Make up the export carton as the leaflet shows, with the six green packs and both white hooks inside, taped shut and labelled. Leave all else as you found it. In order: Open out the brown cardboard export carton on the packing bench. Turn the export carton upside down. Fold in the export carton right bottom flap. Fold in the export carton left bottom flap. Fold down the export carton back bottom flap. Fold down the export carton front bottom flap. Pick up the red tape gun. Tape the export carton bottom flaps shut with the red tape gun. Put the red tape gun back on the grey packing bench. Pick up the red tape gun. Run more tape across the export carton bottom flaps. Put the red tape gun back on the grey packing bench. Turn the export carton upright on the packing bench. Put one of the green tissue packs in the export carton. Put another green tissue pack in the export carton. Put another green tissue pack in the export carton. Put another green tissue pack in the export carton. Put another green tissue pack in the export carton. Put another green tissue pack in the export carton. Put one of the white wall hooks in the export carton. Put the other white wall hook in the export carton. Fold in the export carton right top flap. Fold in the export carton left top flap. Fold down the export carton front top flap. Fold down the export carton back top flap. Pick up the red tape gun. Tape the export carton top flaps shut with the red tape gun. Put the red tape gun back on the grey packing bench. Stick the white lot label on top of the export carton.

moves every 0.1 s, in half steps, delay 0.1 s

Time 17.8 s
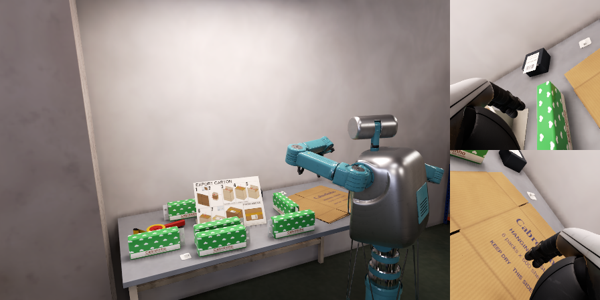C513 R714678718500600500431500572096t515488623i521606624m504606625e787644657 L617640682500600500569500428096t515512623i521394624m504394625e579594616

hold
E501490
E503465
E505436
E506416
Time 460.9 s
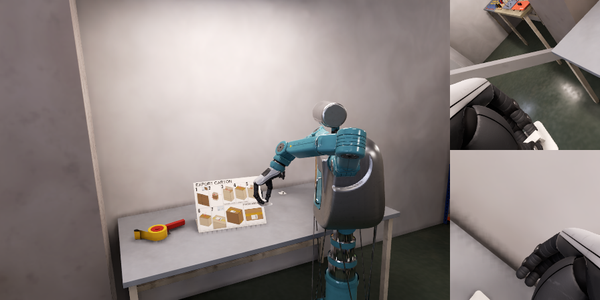C513 R602684808501600496476505597034t515522624i521571625m504572625e655593748 L528623545504600501597496525007t516465624i521442625m504443625e594557493

R500504504502502500500
hold
R498500500
R500502500t500497500i500503500m500503500
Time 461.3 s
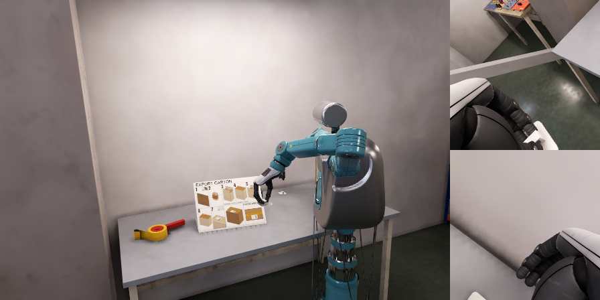C513 R602685809501600497478503597034t515522624i521571625m504572625e654595748 L528623545504600501597496525007t516465624i521442625m504443625e594557493

R500512498t500495500i500505500m500505500
R500524496
R500542496
R501558494500502500500
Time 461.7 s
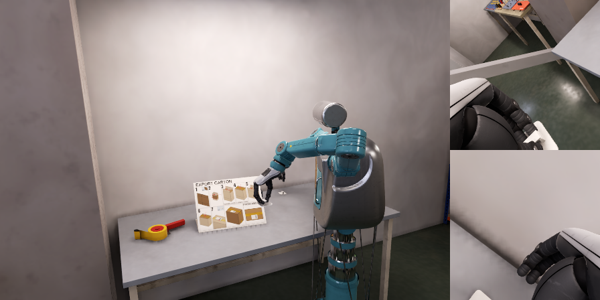C513 R602688809501600497478503598043t515518624i521576625m504576625e653596748 L528623545504600501597496525007t516465624i521442625m504443625e594557493

R501568492
R499568492
R499560494 Lt499491497
R500550498
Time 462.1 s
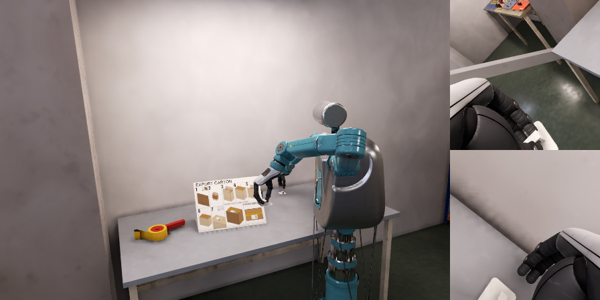C513 R602703807501600496479504598044t515518624i521576625m504577625e648604748 L528623545504600501597496525007t516465624i521442625m504443625e594557493

R500540500
R500532500
R500522500
R500514500
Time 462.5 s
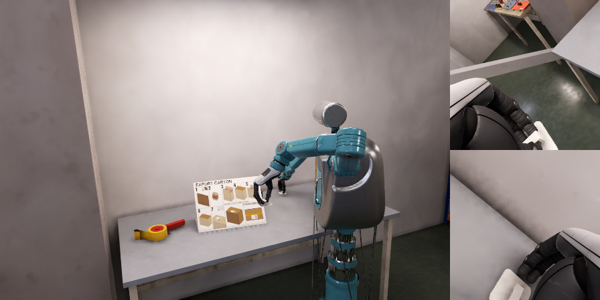C513 R602711807501600496479504598044t515518624i521576625m504577625e643610747 L528623545504600501597496525007t515465624i521442625m504443625e594557493

hold
hold
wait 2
Rt500504500i500497500m500498500
Rt500507500i500495500m500495500
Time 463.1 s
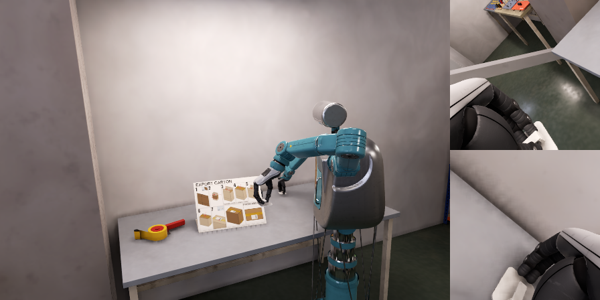C513 R602712807501600497479504598043t515518624i521576625m504577625e642612747 L528623545504600501597496525007t515465624i521442625m504443625e594557493

hold
Rt500505500i500495500m500495500
Rt500504500i500495500m500495500
Rt500504500i500495500m500495500
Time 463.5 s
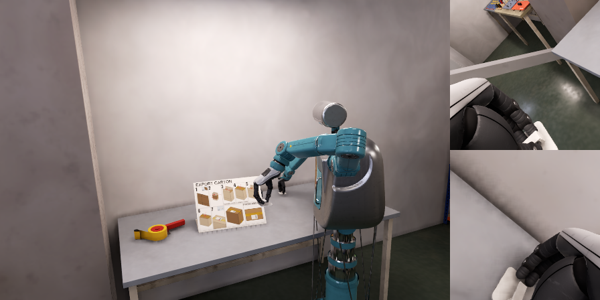C513 R602712807501600497479503598030t515525624i521570625m504570625e643612747 L528623545504600501597496525007t515465624i521442625m504443625e594557493

Rt500504500i500495500m500495500
R500502500t500504500i500495500m500495500
Rt500499500i501500500m500495500
Rt500503499i500498499m500500499
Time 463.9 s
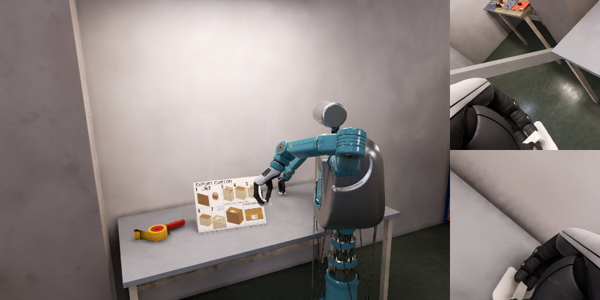C513 R602712807501600497479503598023t515527625i521565626m504565625e642612747 L528623545504600501597496525007t515465624i521442625m504443625e594557493

Rt501508498i500496499m500500499
Rt501512497i500494498m500499499
Rm500497499
Rt499504499i500498500m500495499
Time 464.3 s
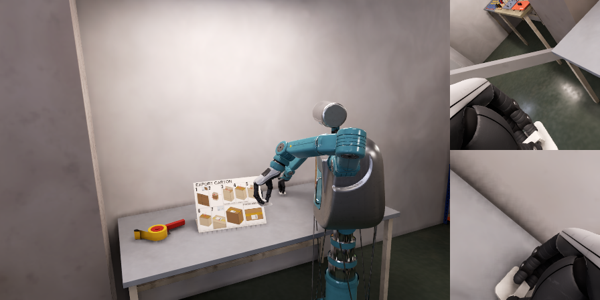C513 R602712807501600497479504598017t516532624i521561624m504567625e642612747 L528623545504600501597496525007t515465624i521442625m504443625e594557493

hold
Ri500501500
Rt499505499i500499500m501494498
hold
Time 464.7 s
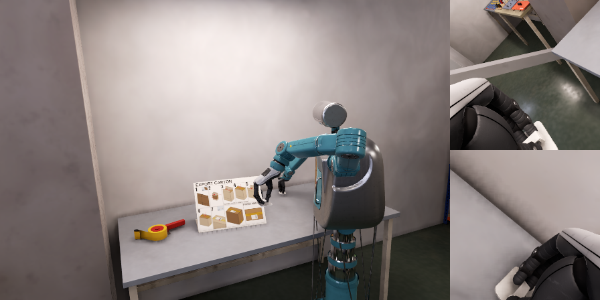C513 R602712807501600497479503598017t516531624i521561624m504566625e642612747 L528623545504600501597496525007t515465624i521442625m504443625e594557493

hold
Lt501490497m501504498
hold
hold
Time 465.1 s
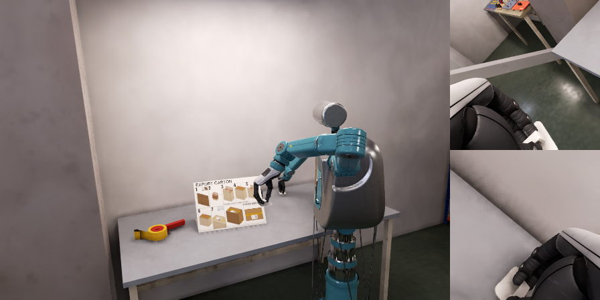C513 R602712807501600497479503598017t516531624i521560625m504566625e642612747 L528623545504600501597496525007t515465624i521442625m504443625e594557493

R500496500
R500490500
R500482500
R500474500
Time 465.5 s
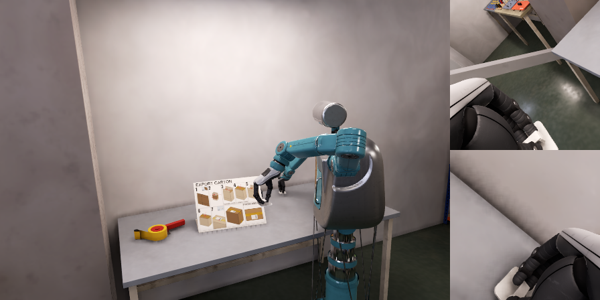C513 R602711807501600497479503598017t516531624i521560625m504566625e643611747 L528623545504600501597496525007t515465624i521442625m505443625e594557493

R500468500
R500466500
R500470500
R500480500
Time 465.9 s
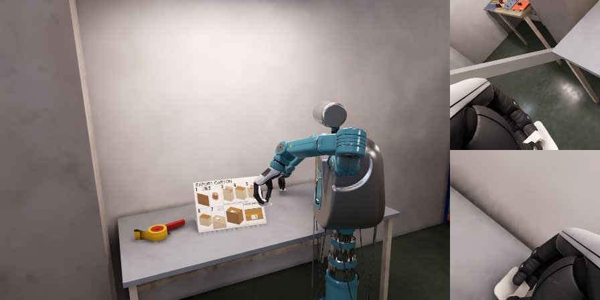C513 R602704807501600497479503598017t516531624i521560625m504566625e646606748 L528623545504600501597496525007t515465624i521442625m505443625e594557493

R500490500
hold
hold
hold
R500486500
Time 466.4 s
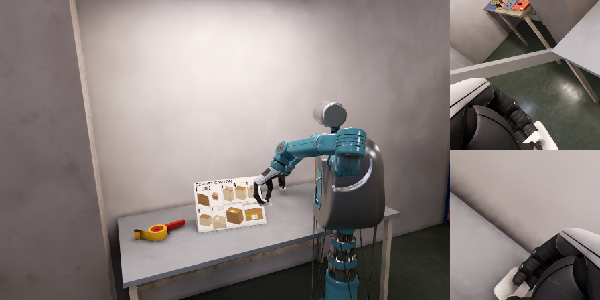C513 R602702807501600497479503598017t516531624i521560625m504566625e647604748 L528623545504600501597496525007t515465624i521442625m505443625e594557493

R500466500
R500440500t498506499i500501500
R500418498500498500500
R497404494500492500500
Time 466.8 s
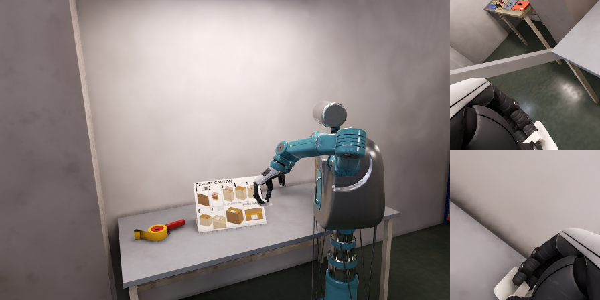C513 R602695807501600497479503598017t516531624i521560625m504566625e650600748 L528623545504600501597496525007t515465624i521442625m505443625e594557493

R495398492498486500500e549450490
R493396489498482500500t499507498i500499500m500493498
R493396485498478500500t499508497i500498499
R493398485500474500500t499509497m500493497
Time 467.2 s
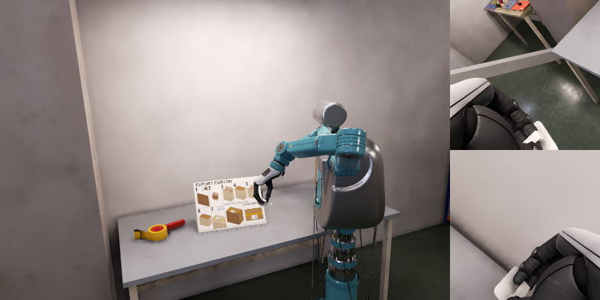C513 R601673805501600497470503595017t515531624i521561625m504566625e660589746 L528623545504600501597496525007t515465624i521442625m505443625e594557493

R491396485500474500500m500492497
R491396485498474500500m500493497
R493396485498476500500
R491398485500476500500e523488488
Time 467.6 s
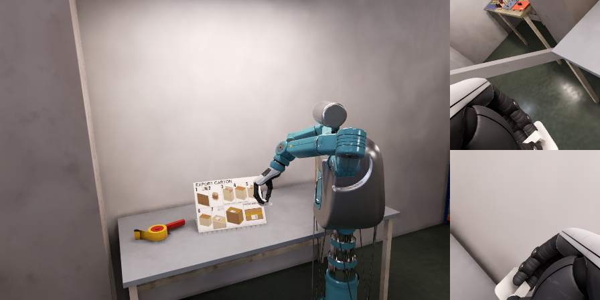C513 R600651802502600497453503588016t515532624i521559624m504566625e669581743 L528623545504600501597496525007t515465624i521442625m505443625e594557493

R490398483500474500500e519496490
R490398483498474500500
R488404479498476498500
R481418466500478500500 Lt502490497
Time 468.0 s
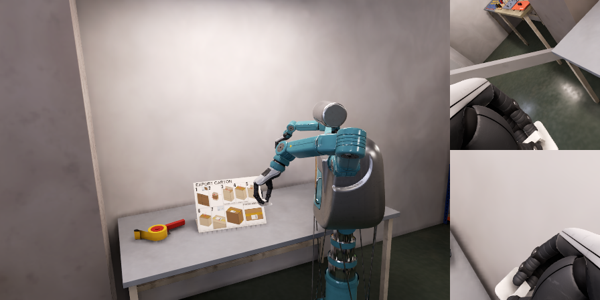C513 R598628798502600497437503578016t515532624i521559624m503566625e673579740 L528623545504600501597496525007t515465624i521442625m505443625e594557493

R471434448500478500500
R464450431500480500500
R457464417500484500500
R454470412498486500500
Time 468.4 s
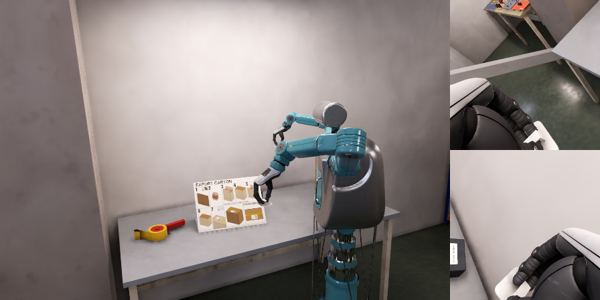C513 R592613788503600498425503566016t515532624i521559624m503566625e673577740 L528623545504600501597496525007t516465624i521442625m505443625e594557493

R452470410498484500500
R452472410498484500500
R452472412498484500500
R452472412498484500500
